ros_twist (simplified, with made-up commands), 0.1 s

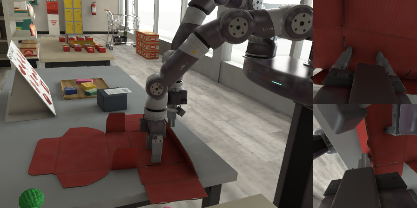R 474 -33 66, 0 10 -99, 100 -3 0, 0. L 563 70 15, 1 0 -100, -2 -100 0, 76. Base. Camera 762 841 472, -24 -91 -34, -97 24 4

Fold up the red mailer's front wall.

right_twist: {linear: {x: 0.035, y: 0.000, z: -0.031}, angular: {x: 0.03, y: -0.01, z: -0.03}}
right_gripper: {position: 0.000}
left_twist: {linear: {x: 0.000, y: 0.000, z: 0.000}, angular: {x: 0.00, y: 0.00, z: 0.00}}
left_gripper: {position: 0.076}
cmd_vel: {linear: {x: 0.000, y: 0.000}, angular: {z: 0.00}}
